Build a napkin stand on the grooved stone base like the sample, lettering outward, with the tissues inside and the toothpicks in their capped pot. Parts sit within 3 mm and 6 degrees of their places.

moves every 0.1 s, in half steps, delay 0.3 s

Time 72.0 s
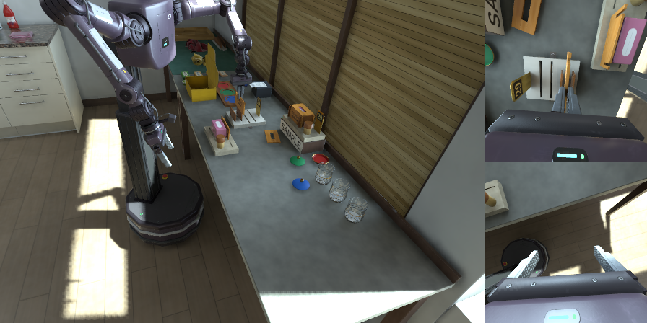C538 R434676475536593504511500401110e369546479 L503681625500600499405500468005e478576687

L438492419
L433492423498500500500
L429494428496500500500
L430496438e508508433
L432504452e504508435
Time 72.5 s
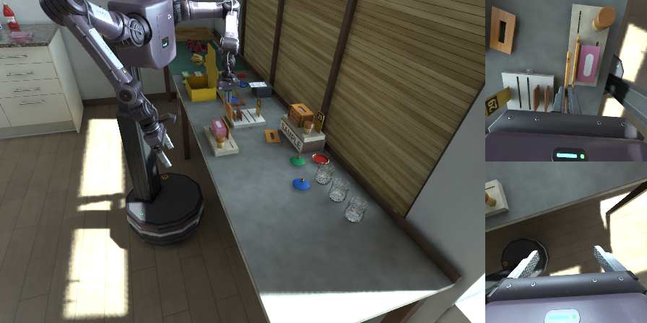C538 R434676475536593504511500401110e369546479 L484679599501600497405500468005e484579671

L448524466498500498500
L465546480
L485562492498500500500
L496568498
L498556502
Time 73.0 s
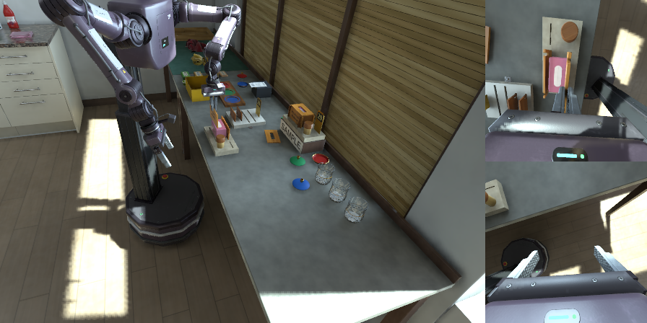C538 R434676474536593504511500401110e369546479 L467682585502600495405500468005e486582654

L498536502
L498518502
hold
hold
hold
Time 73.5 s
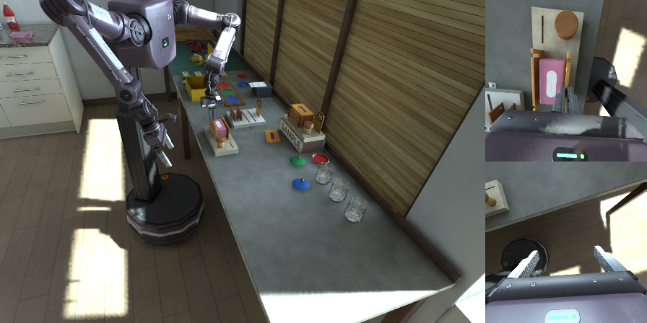C538 R434676475536593504511500401110e369546479 L466697584502600495405500468005e485592650

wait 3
L498502502
L500506502
L500510502
L498510502
L497508506
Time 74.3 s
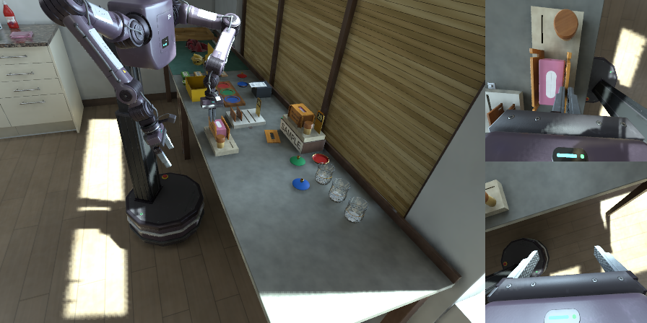C538 R434676475536593504511500401110e369546479 L466697584502600495405500468005e485592650

L497504508
L498504504504500502500
L498506500506500501500
L500508498506500501500
L500510498504500502500
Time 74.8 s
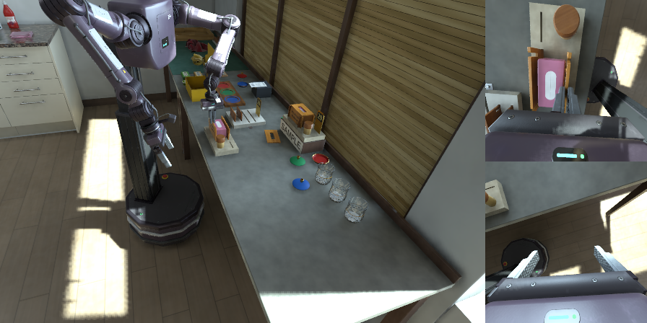C538 R434676475536593504511500401110e369546479 L466700585502600495405500468005e485594650

L500508500
L498504502
hold
hold
hold
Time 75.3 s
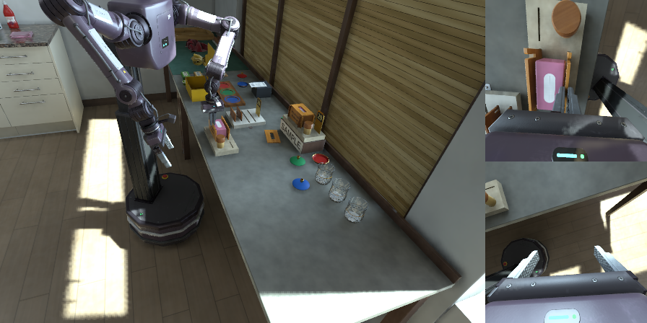C538 R434676474536593504511500401110e369546479 L467702584500600500405500468005e484595646

L498500500500500500515
hold
hold
hold
hold
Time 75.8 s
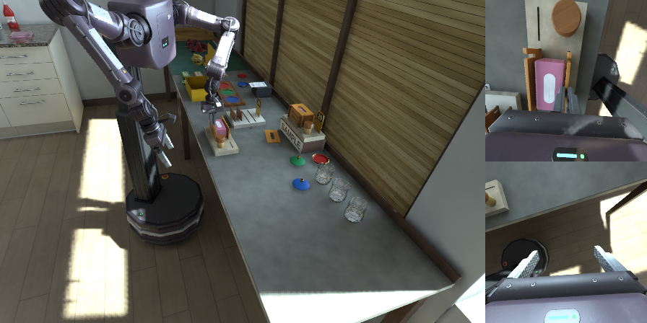C538 R434676475536593504511500401110e369546479 L467703584500600500405500468005e484595646

hold
hold
hold
L498480502
L498462504500500500540
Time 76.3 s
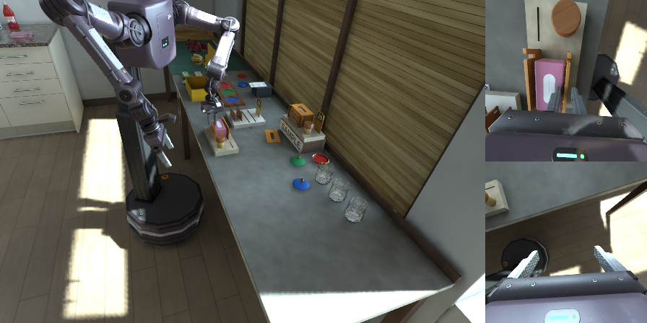C538 R434676475536593504511500401110e369546479 L467703584500600500405500468020e484595645

L503462506500496500540
L507472509500492498540
L516484516498484496540
L525494523498476496540
L532500530497472494540
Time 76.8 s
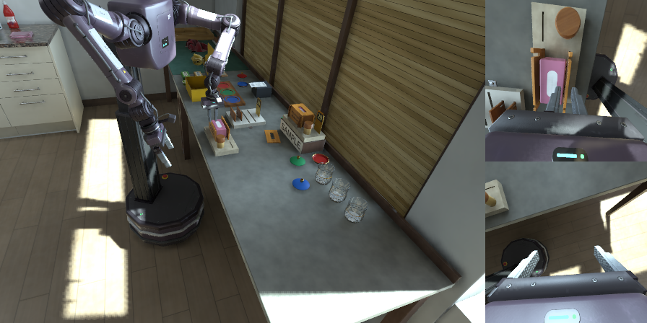C538 R434676475536593504511500401110e369546479 L467696584500600499406500466020e485592647

L536500534497468492540
L538500536497464492540
L538498536495462493532
L537498538495464493500
L535500540497464492500
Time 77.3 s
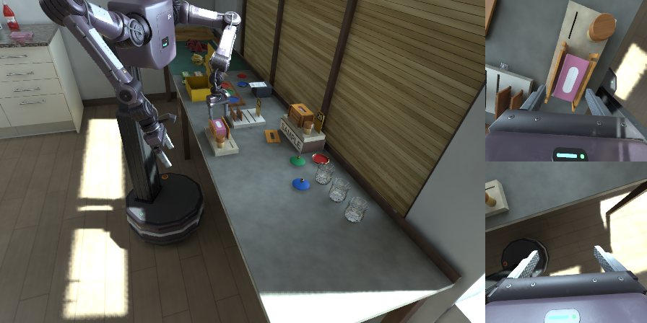C538 R434676475536593504511500401110e369546479 L476695591506600498418504443086e485591656

L533500540497464492500e496496533
L531500541497464494500e496494533
L529498543497464492500
L527498545497464492500
L526500547495464493500
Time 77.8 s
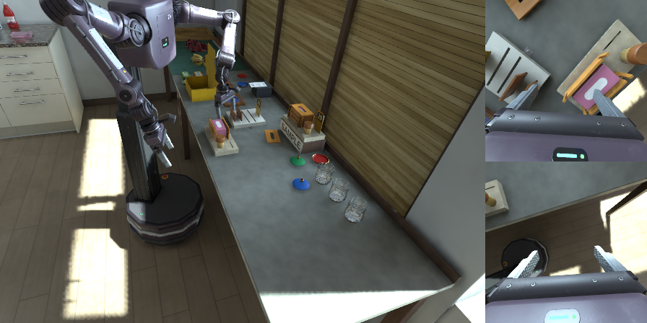C538 R434676475536593504511500401110e369546479 L486695602514599498443506418110e484591667

L524500548495464493500
L522498550497466492500
L520498550497466492500
L520500550497464492500
L520500550497464492500
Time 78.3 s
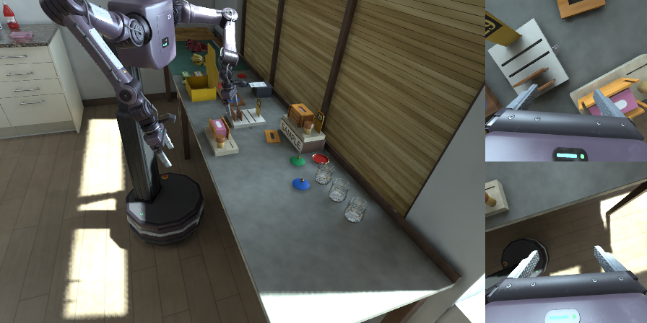C538 R434676475536593504511500401110e369546479 L494695614521598500475506403110e481591678

L520498550495464493500
L520498548495464493500
L518498546497466494500
L515500543497470494500e490496517
L512506535498478496500
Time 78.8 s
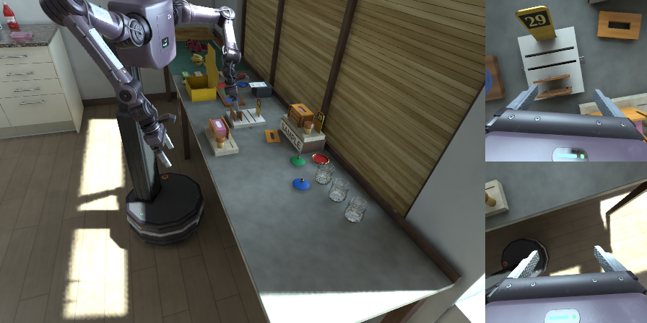C538 R434676475536593504511500401110e369546479 L499695626526596505506503400110e477591688

L509514523500484496500
L504524514
L501526506
L498518502500500500500
hold
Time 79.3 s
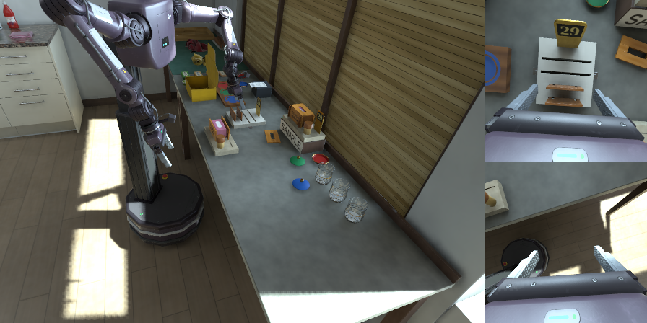C538 R434676475536593504511500401110e369546479 L503696636529595510531500405110e474592693

L498500502
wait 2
L498510502
L498524502
L498532502
L498534502
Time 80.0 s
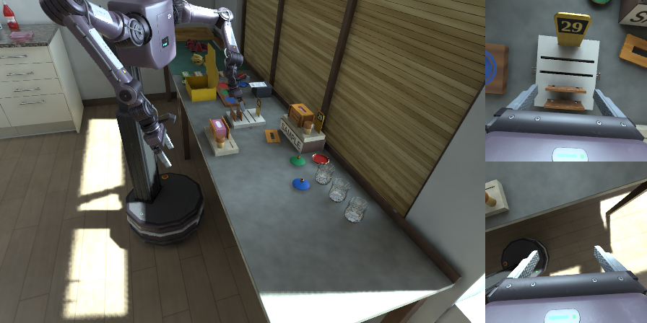C538 R434676475536593504511500401110e369546479 L503700636529595510532500405110e474594692

L498530500
L498522502
L498510502
hold
hold
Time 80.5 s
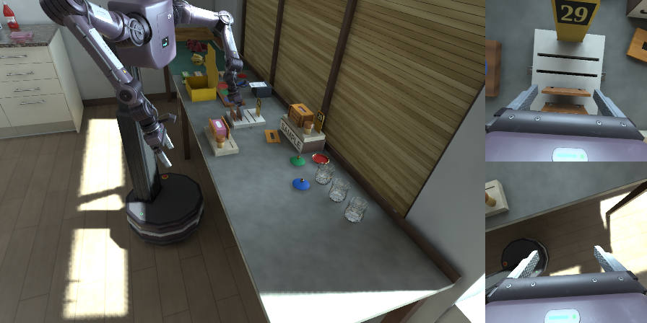C538 R434676475536593504511500401110e369546479 L503708636529595510532500405110e474598690

L498500502498500500493
hold
hold
hold
L498498502500500500493
